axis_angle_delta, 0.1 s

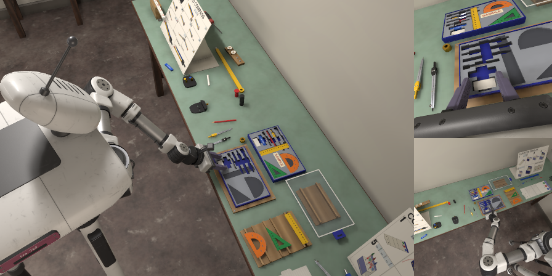R 690 33 812, 73 -24 -64, -30 -95 1, 50. Base. Camera 69 -724 2186, 37 51 -78, 80 -60 -1

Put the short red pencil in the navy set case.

position: 0.0 0.0 0.3
